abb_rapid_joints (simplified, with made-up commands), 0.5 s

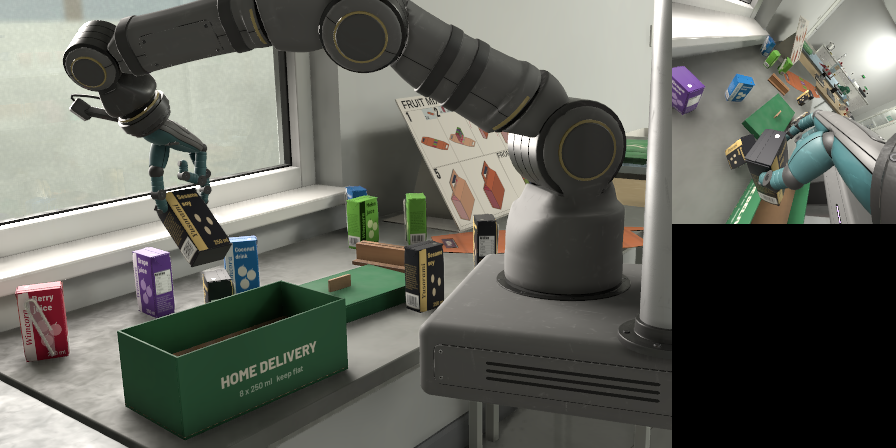R joints -34 50 -30 55 -8 100 121, 528 71 214, 0 0 -100, -37 -93 0, 34, tips 13 7 104, 13 69 105, 5 38 52. Torso joints 521. Base. Camera -71 913 408, 41 -89 -23, -91 -41 -4
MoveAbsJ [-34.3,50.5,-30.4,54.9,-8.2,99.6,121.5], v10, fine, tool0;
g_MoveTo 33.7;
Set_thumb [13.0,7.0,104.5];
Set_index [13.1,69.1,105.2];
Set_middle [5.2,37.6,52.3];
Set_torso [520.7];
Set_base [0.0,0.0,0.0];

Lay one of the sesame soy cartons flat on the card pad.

MoveAbsJ [-34.1,50.4,-30.4,54.8,-8.2,99.6,121.2], v300, fine, tool0;
g_MoveTo 18.6;
Set_thumb [14.1,28.3,101.5];
Set_index [14.9,47.1,101.2];
Set_middle [5.2,37.7,52.3];
Set_base [-55.3,101.9,-0.1];
